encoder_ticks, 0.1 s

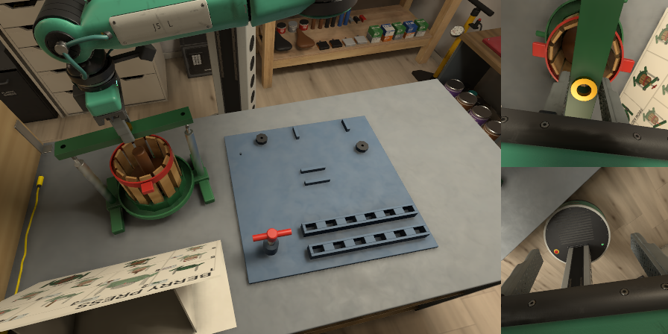R joints 93 42 -80 132 -80 98 -89, 402 -136 330, 0 0 -100, 0 -100 0, 110. L joints 96 23 -98 87 96 -85 11, 632 65 259, -1 0 -100, 79 62 0, 36. Torso joints 758. Base. Camera 922 426 684, -53 -18 -83, -30 95 -2
3107,2524,1140,3545,1135,3159,1031,110,3138,2305,933,3033,3139,1082,2178,36,758,0,0,2048

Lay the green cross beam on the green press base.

3107,2524,1140,3546,1135,3159,1032,110,3137,2306,933,3035,3137,1083,2179,26,758,0,0,2048
